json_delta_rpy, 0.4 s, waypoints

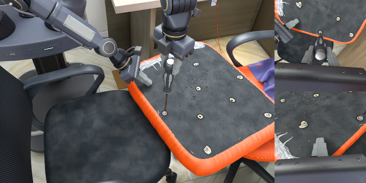R 390 410 654, 25 64 -73, 93 -37 0, 0. L 536 431 874, 0 -1 -100, 89 46 0, 35. Camera 1096 192 1470, -63 16 -76, 24 97 0

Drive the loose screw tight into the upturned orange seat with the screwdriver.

{"right": {"position": {"x": -0.2, "y": -0.6, "z": -1.7}, "rotation": {"roll": -0.2, "pitch": 0.1, "yaw": 0.0}}, "left": {"position": {"x": -0.3, "y": 0.1, "z": 0.0}, "rotation": {"roll": 0.1, "pitch": 0.1, "yaw": 53.1}, "grip": 0.23}}
